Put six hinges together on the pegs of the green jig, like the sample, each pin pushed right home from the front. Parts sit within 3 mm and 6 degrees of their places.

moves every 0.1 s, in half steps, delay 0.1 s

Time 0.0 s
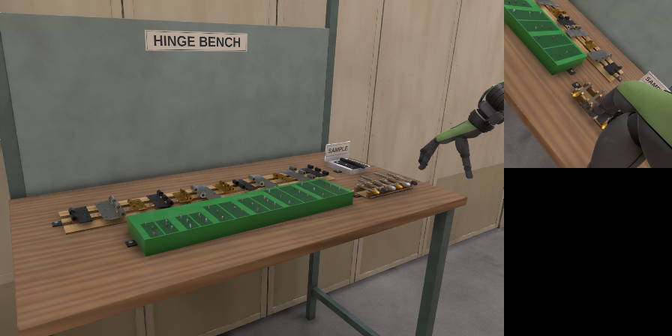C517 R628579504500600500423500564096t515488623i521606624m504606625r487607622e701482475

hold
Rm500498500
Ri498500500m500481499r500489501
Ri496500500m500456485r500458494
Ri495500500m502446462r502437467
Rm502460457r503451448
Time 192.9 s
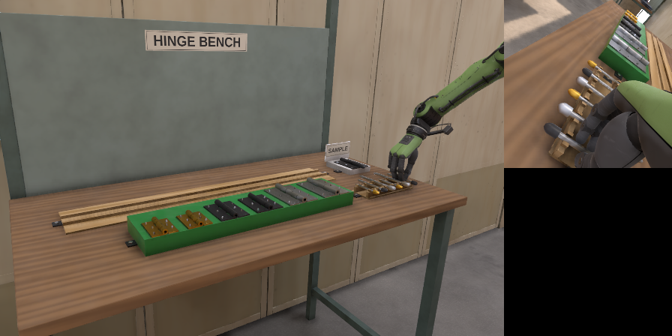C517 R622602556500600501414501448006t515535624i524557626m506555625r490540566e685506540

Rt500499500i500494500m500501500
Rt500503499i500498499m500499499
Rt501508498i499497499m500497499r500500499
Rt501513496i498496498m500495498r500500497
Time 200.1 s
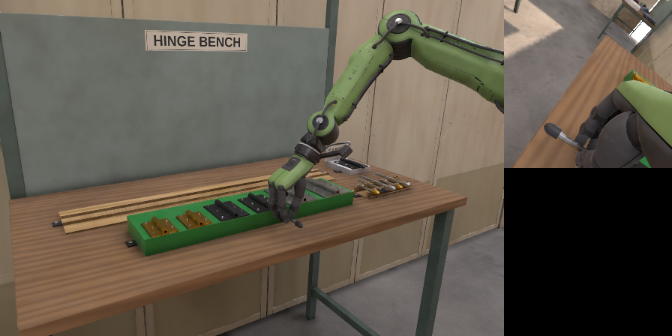C517 R520596465499600499415499448002t515537624i524555625m506554625r490543556e585495499

R500498502
R499498504500498500500
R497500506
R497500506
R495500505
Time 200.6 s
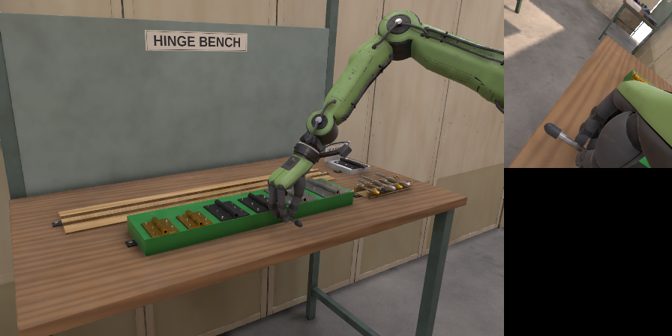C517 R520596466499600500415499447002t515537624i524555625m506554625r490543556e586495499

R495500505
hold
R500500500
hold
Rm500493496
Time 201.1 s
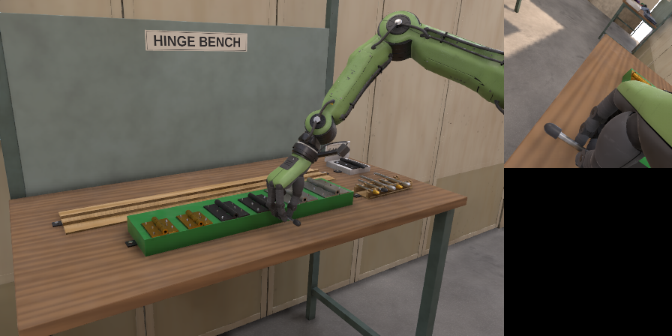C517 R519596467499600500415499447002t515537624i524555625m506554625r490543556e586495499

R500500500500500498500
R495500505
R490500513
R485500522502500498500
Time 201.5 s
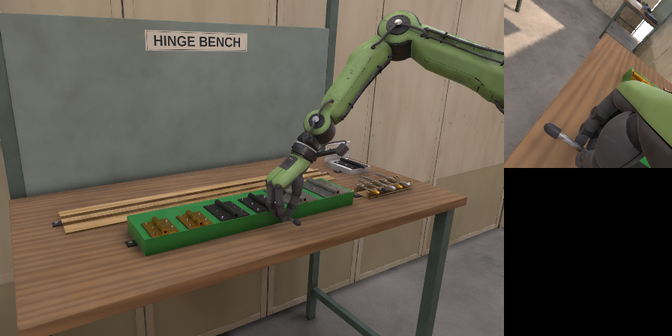C517 R518596468500600500415500447002t515537624i524554625m507554624r490543556e585496499

R482500530503500496500
R477500533503500494500
R478500531505500493500
R485500518
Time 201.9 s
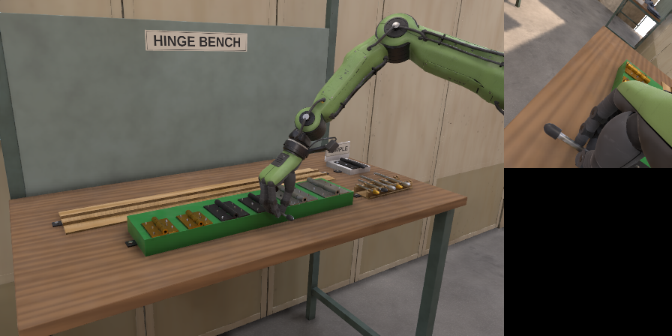C517 R514596474504600502415504447002t514537624i524554625m507554624r490543556e583497497

hold
R500500500
hold
Rt501507498i499497499m499496498
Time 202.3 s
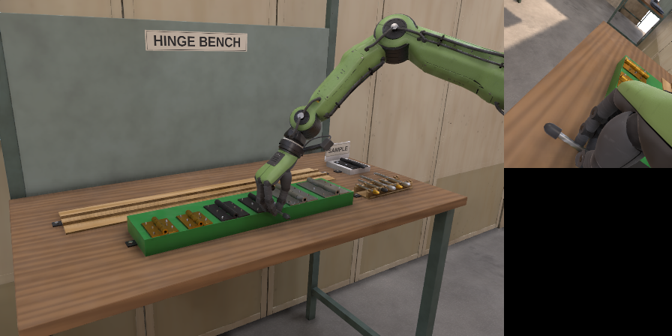C517 R514596475504600503415505447002t515536624i524554625m507554624r490543556e583497497

Rt500503500i500499500m500499500
Rt500499500i500501500m500501500
Rt500498500i500502500m500502500
Rt500497499i500503499m500503499
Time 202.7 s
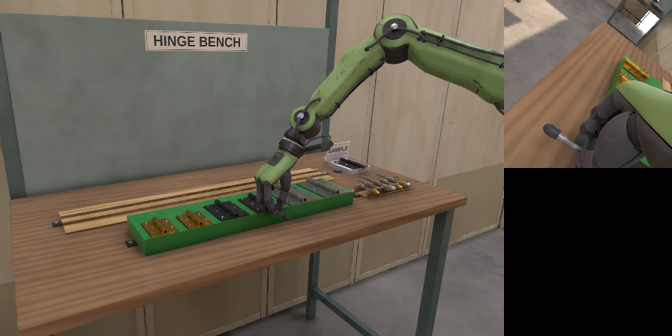C517 R514596475504600503415505447006t515535625i524556625m506555625r490543556e583497497

Rt500496500i500504500m500504500
Rt500495500i500508500m500508500r500498504
Rm500507501r500499505
Rr500499505
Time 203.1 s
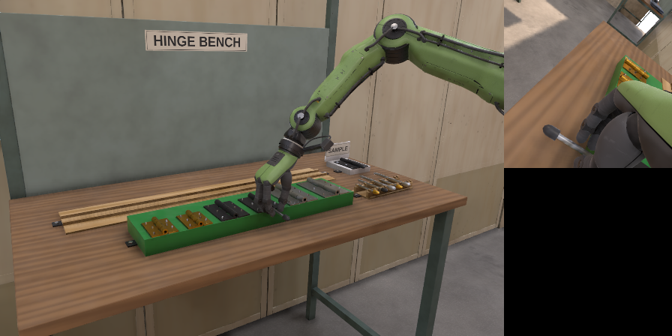C517 R514596475504600503415505447018t514530624i524563625m506563625r490542559e583497497

Rr500499506
R502500498
R506500489498500502500r500499504
R511498477
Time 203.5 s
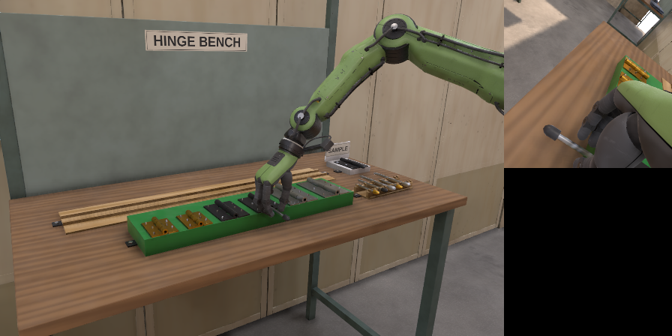C517 R514596474504600503415505447020t514529624i524564625m507564625r490540565e583497497

R516498472498500502500
R518500472498498502500
R518502472
R520504472
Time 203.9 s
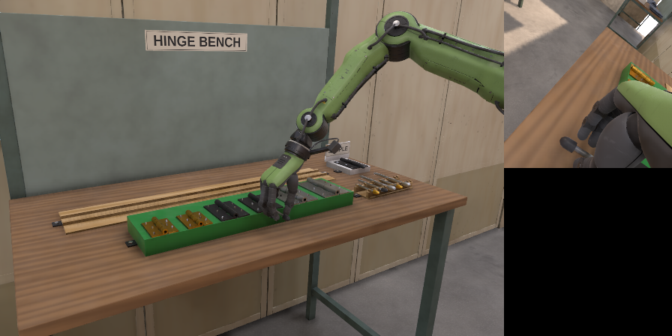C517 R517597469503600501416503446020t514529624i524564625m507564625r490540566e584496497

R520504472
R518504470
R510502467502502498500
R501502466505502495500
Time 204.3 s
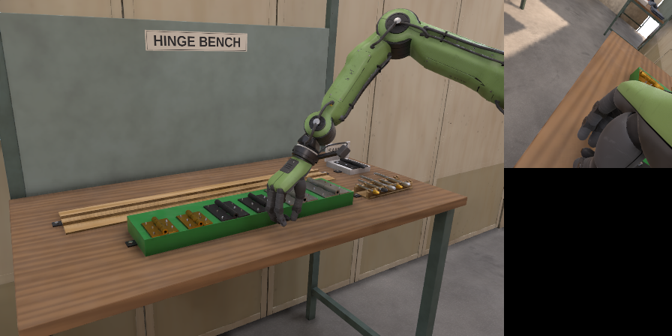C517 R521597463503600502415503447020t514529624i524564625m507564625r490540566e583494494

R490502472507502493500
R480500483507502495500
R477498507504502497500
R478498527
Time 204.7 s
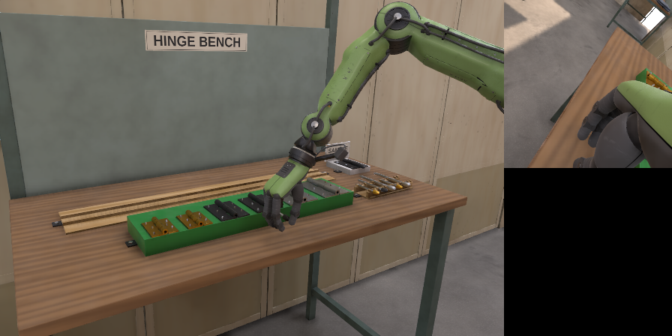C517 R517598459507600506415509448020t515529624i524564625m507564625r490540566e578492486

R479498536
R481500534
R482500528502500498500
R482500526
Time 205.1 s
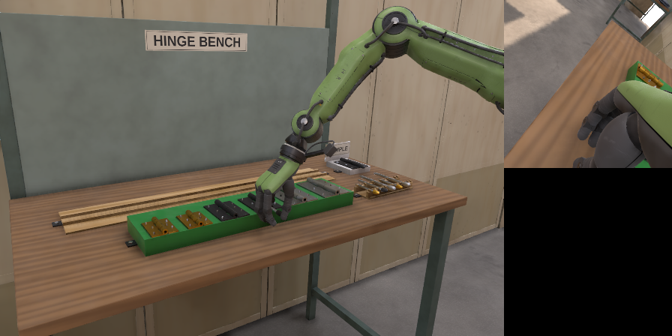C517 R514597466508599506415510449020t515529624i524564625m507564625r490540566e578494488

R482498528502500498500
R482498528502500498500
R487500518
R493502509502500500500
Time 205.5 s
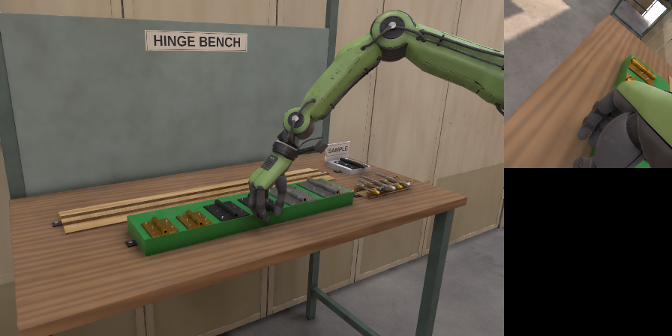C517 R510597472509599508415512449020t515529624i524564625m507564625r490540566e577496488

hold
R498500502
hold
hold
R500494500497500504500
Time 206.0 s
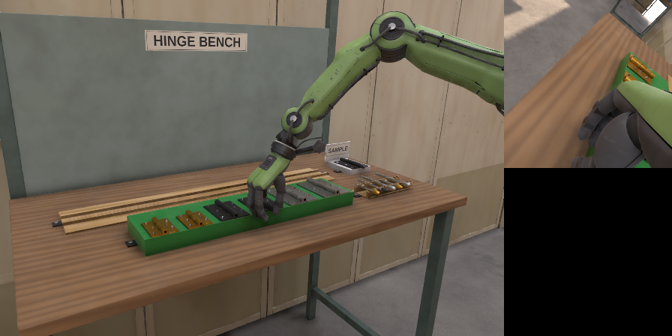C517 R510597472509599509415512449020t517529625i524564625m507564625r490540566e577496488

R502488498495502505500t497500499
R504484497495502507500
R504482497495500507500t498501500
R505480505495496507500t500505499i500498499m500498499r500500499
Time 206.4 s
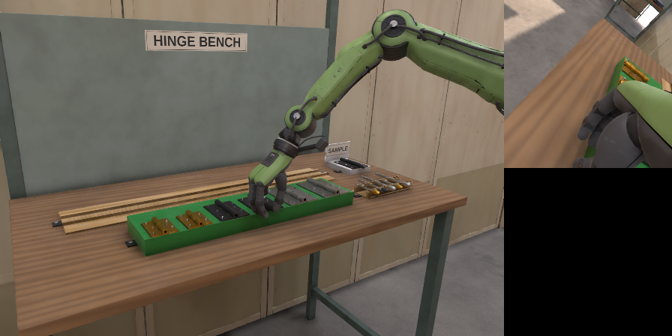C517 R510594471504600505414506449020t514529624i524564625m507564625r490540566e580495491

R504480513497492508500t501509498i499496499m500496498r500500497
R508484515497486504500t501499500i500502500m500501500r499500500
R513488512498482498500t501500500i500501500m500500501r500500501
R517492510499480496500t500495501i501502501m500502501
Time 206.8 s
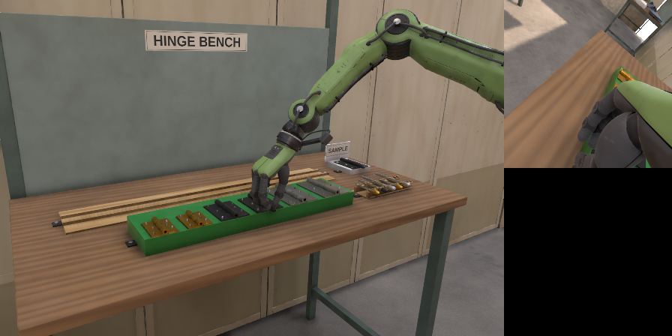C517 R512591474501600503419503442016t515533623i523564625m507564625r490540565e584495497

R519492509499478494500t500497501i500500501
R521492511497476494500
R523492511497476496500
R522494513496474497500
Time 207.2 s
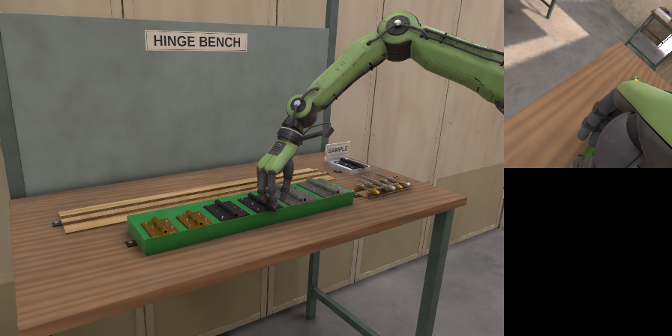C517 R516590476504600502430504429019t515530624i523564626m507564625r490540566e586496500

R524494513496474497500
R524494513494474499500
R524496513494476501500
R524498513494478501500
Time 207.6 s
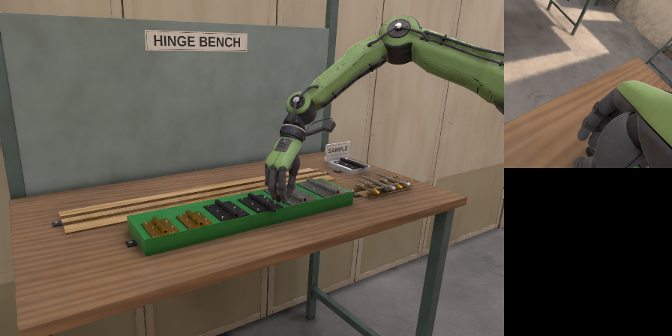C517 R521589479504600499444502417019t515530624i523564626m507564625r490540566e589498504

R522500513496478501500
R521500511496480501500
R519500509496482501500
R514500504496488501500
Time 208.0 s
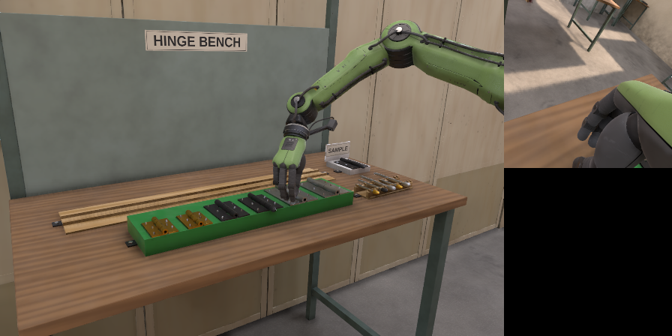C517 R525589481503600496457498410019t515530624i523564626m507564625r490540566e591500507

hold
hold
hold
B499500497
B497500487
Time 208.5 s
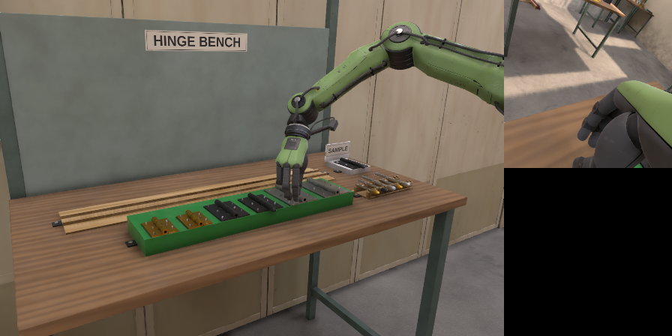C517 R526589481503600495459497409019t515530624i523564626m507564625r490540566e591501508

B494500474
R501500504 B491500459
B488501447
B486501437
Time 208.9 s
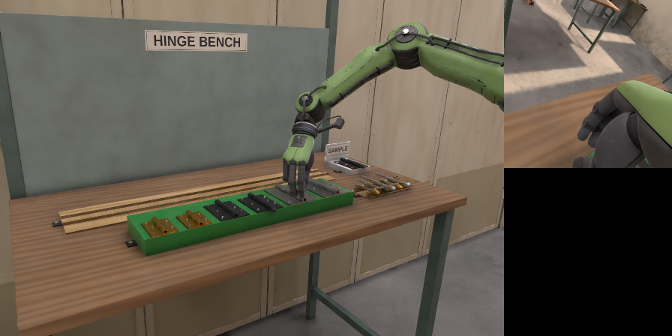C517 R535589495502600495451497413019t515530624i523564626m507564625r490540566e605501517

R502498502 B484501430
B483501425
B482501422
B483501423
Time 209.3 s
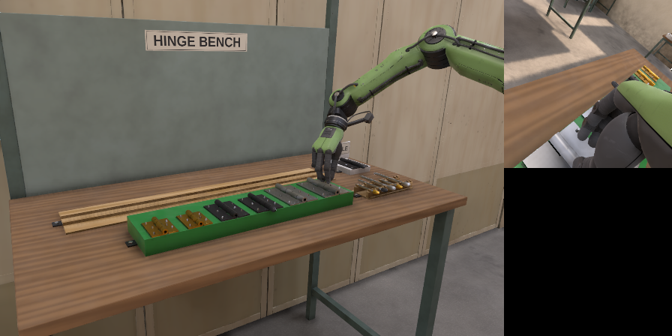C517 R562589523501600495434497425019t515530624i523564626m507564625r490540566e636501531

R500500498 B483501425
B484501430
B486501439
B488501449
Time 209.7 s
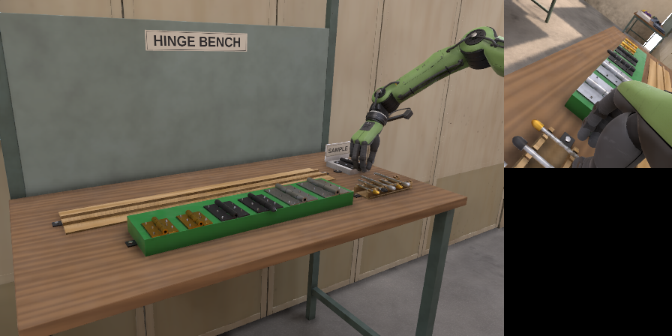C517 R595589546500600494420497440019t515530624i523564626m507564625r490540566e667501538

B491501461
R496500497 B494500475
B498500489
R494500497
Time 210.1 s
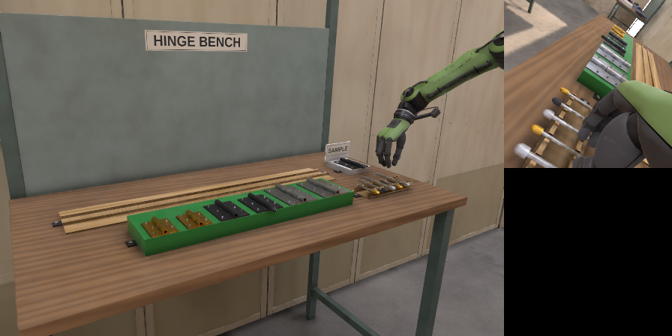C517 R612589554499600494414496449019t515530624i523564626m507564625r490540566e680501539

hold
hold
hold
hold
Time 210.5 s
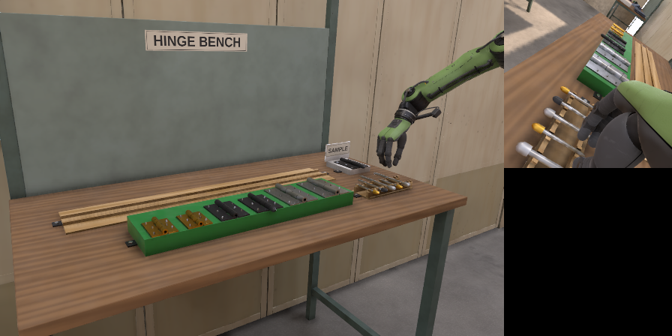C517 R611589554500600495414497449019t515530624i523564626m507564625r490540566e680501539

hold
R507514495498500498500
R515530492
R517536490498500498500
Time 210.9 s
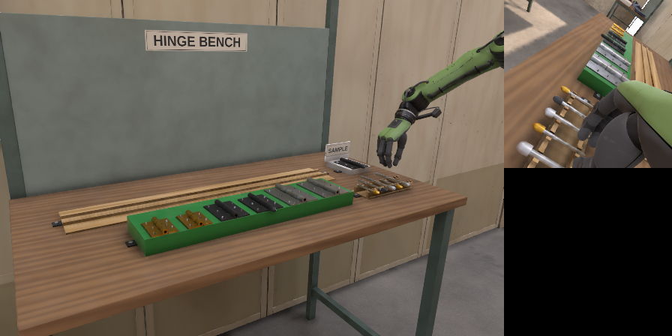C517 R612590553500600494414497449019t515530624i523564626m507564625r490540566e680502539

R513534490500500498500
R509530491504500499500
R505528493506500501500
R503524494506500501500
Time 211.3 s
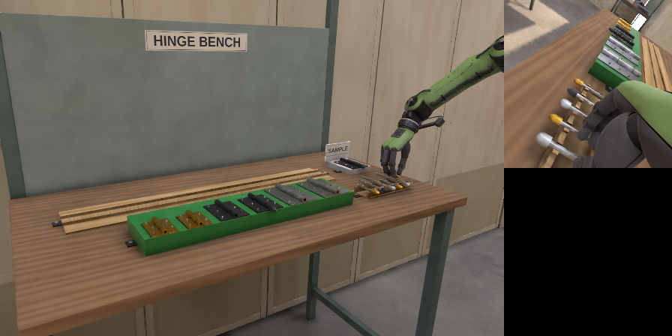C517 R615597552501600495414499449019t515530624i523564626m507564625r490540566e680504540

R500518498508500501500
R500514500
R498512500506500501500
hold
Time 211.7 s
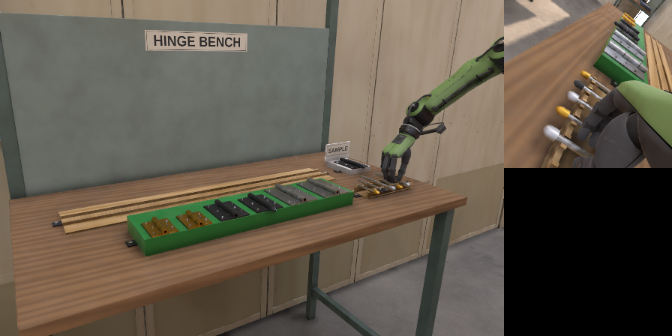C517 R615601552501600500414501449019t515530624i523564626m507564625r490540566e680505540

hold
hold
R500502500t500505500i500494500m500496501
hold
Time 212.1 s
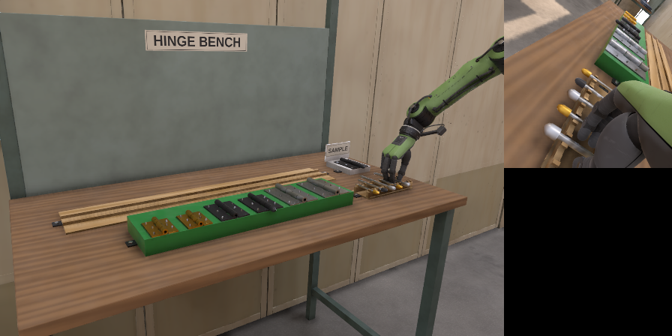C517 R615602552500600501414501449019t515530624i523564626m507563625r490540566e680505540

Rt500505500i500494500m500496500
Rt500504500i500494500m500495500
Rt500504500i500494500m500495500
Rt500504500i500493499m500495500
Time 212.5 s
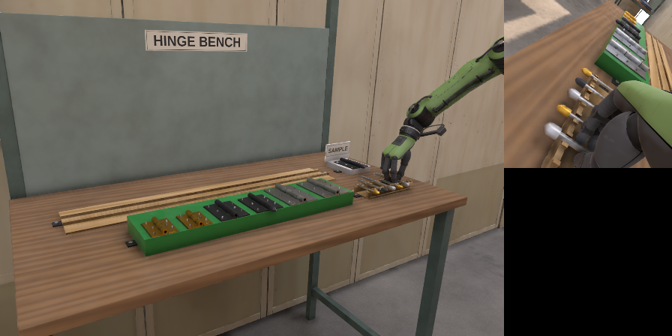C517 R615602552500600501414501449006t515535624i524556626m507557625r490540566e680505540

Rt500499500i500499499
Rt500505498i499496498m500498499
Rt501511496i498495498m499497498r500500497
Rt501513496i499494498
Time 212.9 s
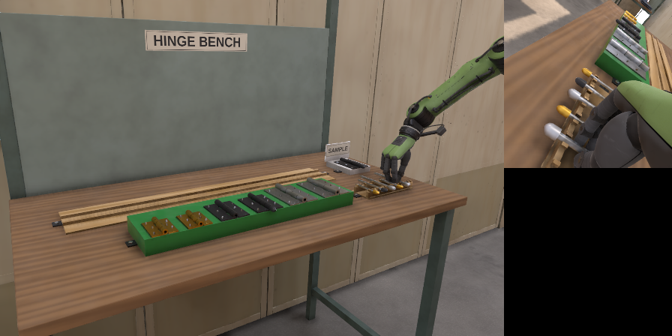C517 R615602552501600501414501449004t515535625i524554626m507555626r490540566e680505540

Rt501511497i499494498m499496498r500500497
Rr500500497
hold
Rr500500497
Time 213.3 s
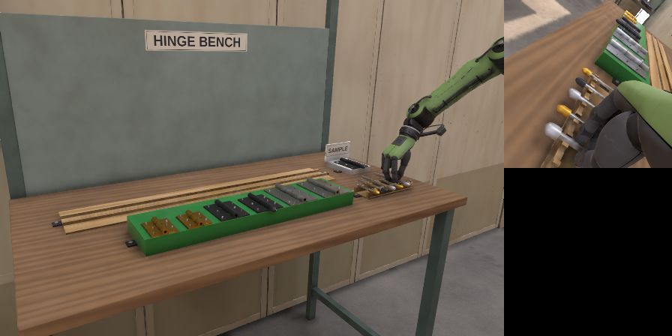C517 R615602552501600501414501449003t515536624i524554626m506555625r490540561e680505540

hold
R500496500498500500500r500501497
R502488502496498499500
R502480502492498497500
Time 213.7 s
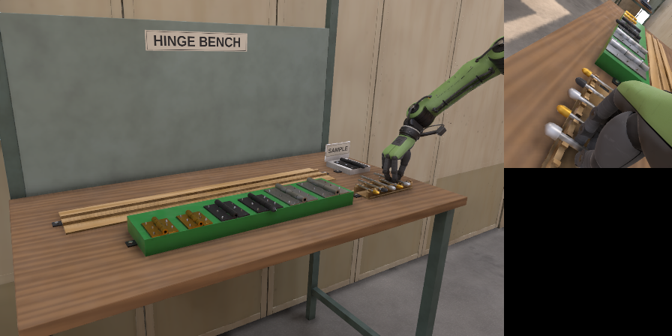C517 R615601552501600500414501449003t515536624i524554626m506555625r490541558e680505540

R500474502490500497500r500501498
R492470497490502499500
R485466492494506503500
R474464482495510505500r499501500
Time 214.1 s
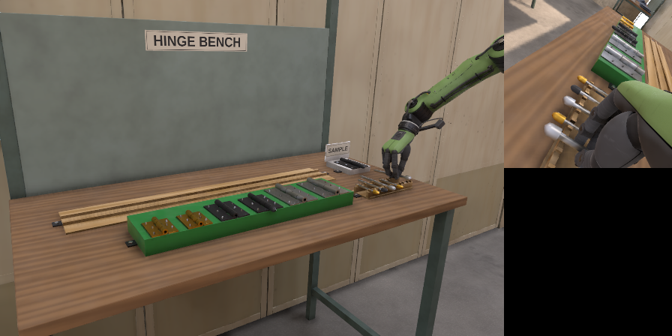C517 R614596551502600494414498449003t515536624i524554626m506555625r490542556e680503540

R466464471497512510500
R461464458496514514500
R463472447498516518500
R467482443498518518500
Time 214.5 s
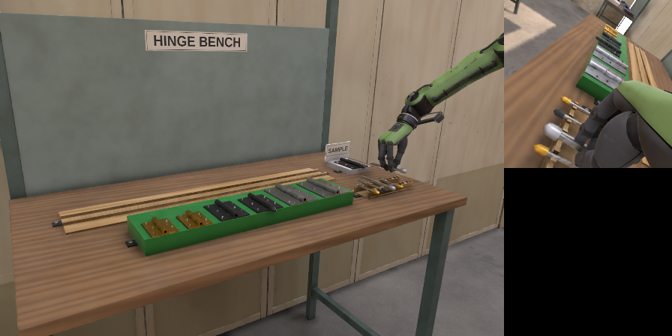C517 R607589545494599491410490457003t515536624i524554626m506555625r489543556e684500539

R475490444498520516500
R481496447498520516500
R487500448500520514500
R492502451500518512500
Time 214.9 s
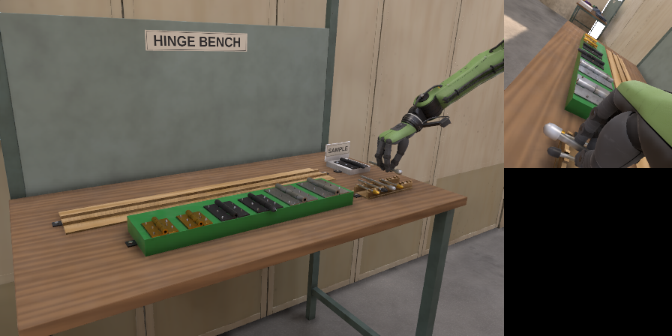C517 R601587533481598492407480470003t515536624i524554626m506555625r489543556e690502540

R498504451500518512500
R503504462499514510500
R503502480
hold
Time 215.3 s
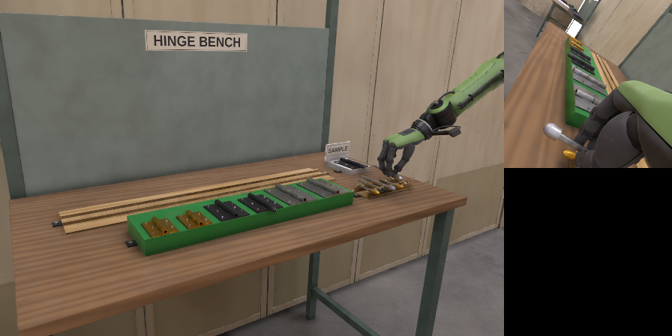C517 R601588525473596495406473481003t515536624i524554626m506555625r489543556e694505541

hold
B500500501
B500500509
B499500525
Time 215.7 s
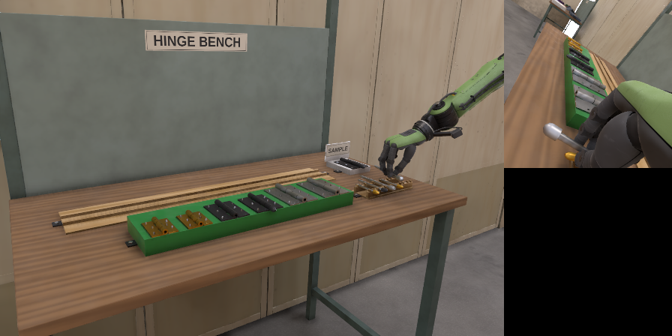C517 R600588524473596495406473481003t515536624i524554626m506555625r489543556e693505541

R498498498 B499500543
B498500557
B498500566
B498500570
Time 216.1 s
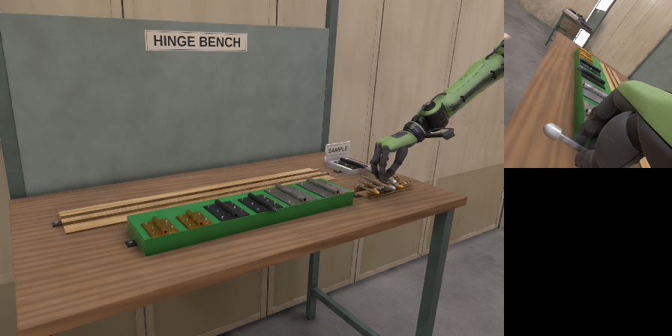C517 R587588511474596491409473469003t515536624i524554626m506555625r489543556e675505539

B498500568
R500500498 B498500560
B499500548
B500500532
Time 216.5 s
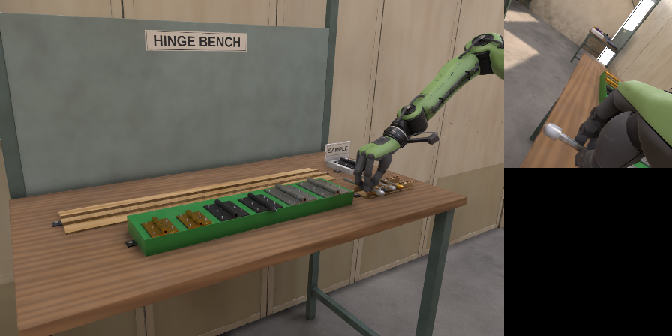C517 R572588489477596487416473453003t515536624i524554626m506555625r489543556e653505533

B500500514
R500500502
hold
hold
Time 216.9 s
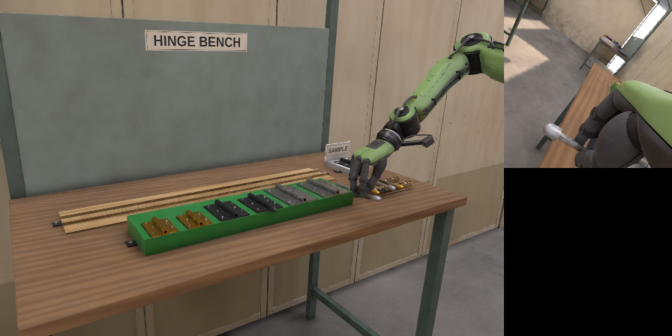C517 R569588484477596486418473449003t515536624i524554626m506555625r489543556e650505532

R500500500
hold
hold
hold
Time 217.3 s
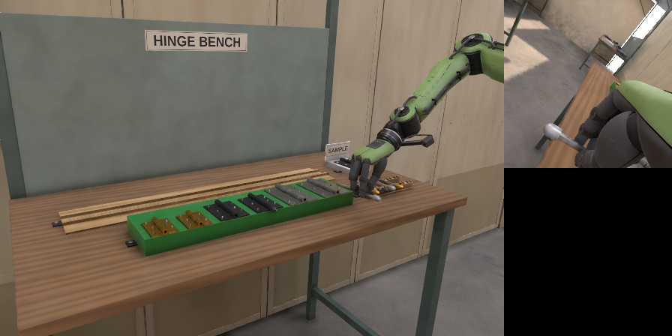C517 R569588484477596486418473449003t515536624i524554626m506555625r489543556e651505532

R503512504503502496500
R507526509505504493500
R507530511507504491500
R507526511505504491500
R505522509505504493500
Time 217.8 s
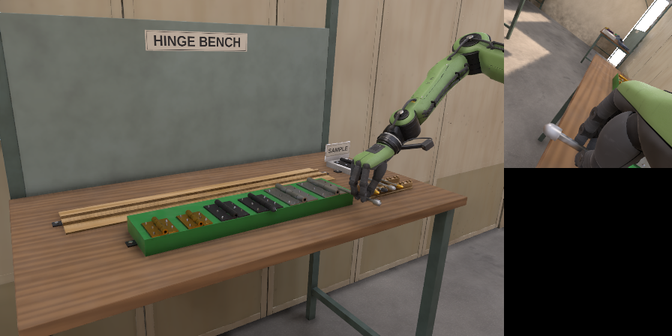C517 R570593486481598489416479450003t515536624i524554626m506555625r489543556e648504531

R505518507505504495500
hold
hold
hold
